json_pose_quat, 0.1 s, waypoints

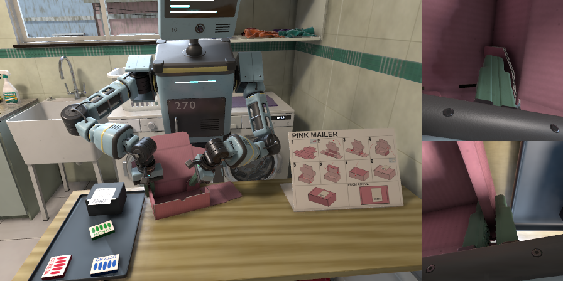R 394 -202 822, -14 -3 -99, 28 -96 -1, 9. L 354 -34 833, -29 -47 -83, -90 -16 40, 0. Base. Camera 1301 -11 1440, -91 6 -40, 7 100 -2
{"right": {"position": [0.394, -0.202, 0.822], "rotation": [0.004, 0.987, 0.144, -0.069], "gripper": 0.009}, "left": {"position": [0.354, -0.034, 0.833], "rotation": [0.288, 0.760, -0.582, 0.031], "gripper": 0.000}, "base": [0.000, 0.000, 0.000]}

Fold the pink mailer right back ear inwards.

{"right": {"position": [0.393, -0.201, 0.818], "rotation": [0.004, 0.988, 0.136, -0.073], "gripper": 0.005}, "left": {"position": [0.354, -0.032, 0.839], "rotation": [0.266, 0.769, -0.579, 0.050], "gripper": 0.001}}
